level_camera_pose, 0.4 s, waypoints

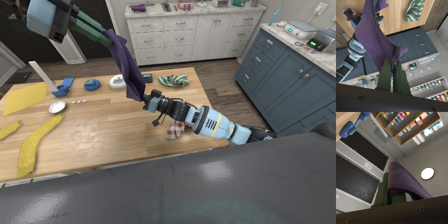R -145 353 344, -93 -16 33, -20 -53 -82, 4. L -155 136 322, 63 71 30, 6 -44 90, 6. Base. Head -10 55. Camera 1380, 0 82 58, 100 0 0
R464588336407484533480447418004 L461534330563571530506456590006 B500500500 E500500

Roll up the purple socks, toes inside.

R464588336407484533470478407000 L460536330563571531502458591007
